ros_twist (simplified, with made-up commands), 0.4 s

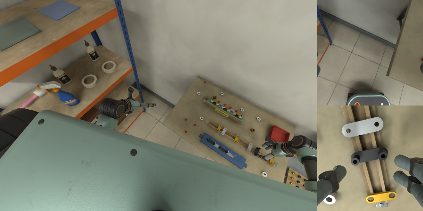R 372 -569 919, 0 0 -100, 87 -49 0, 61, tips 0 -40 146, 12 39 146, -12 38 146. L 393 203 1095, 60 -17 -78, -2 -98 20, 126, tips 0 75 145, 12 -74 147, -12 -74 147. Base. Camera 113 17 1687, 44 13 -89, 29 -96 0

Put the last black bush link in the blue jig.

right_twist: {linear: {x: -0.002, y: 0.003, z: -0.028}, angular: {x: 0.00, y: 0.00, z: 0.00}}
right_gripper: {position: 0.062}
right_thumb: {thumb_x: 0.000, thumb_y: 0.000, thumb_z: 0.000}
right_index: {index_x: 0.000, index_y: 0.000, index_z: 0.000}
right_middle: {middle_x: 0.000, middle_y: 0.000, middle_z: 0.000}
left_twist: {linear: {x: 0.000, y: 0.000, z: 0.000}, angular: {x: 0.00, y: 0.00, z: 0.00}}
left_gripper: {position: 0.126}
left_thumb: {thumb_x: 0.000, thumb_y: 0.000, thumb_z: 0.000}
left_index: {index_x: 0.000, index_y: 0.000, index_z: 0.000}
left_middle: {middle_x: 0.000, middle_y: 0.000, middle_z: 0.000}
cmd_vel: {linear: {x: 0.000, y: 0.000}, angular: {z: 0.000}}
